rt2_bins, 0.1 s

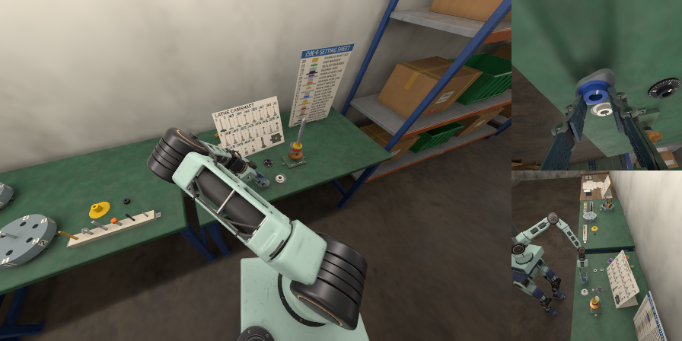R 528 67 59, 18 -55 -82, 95 32 0, 35. Base. Camera -4 131 803, 62 -4 -78, -6 -100 0

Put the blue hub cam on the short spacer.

0 127 126 145 130 128 139 255 128 128 128
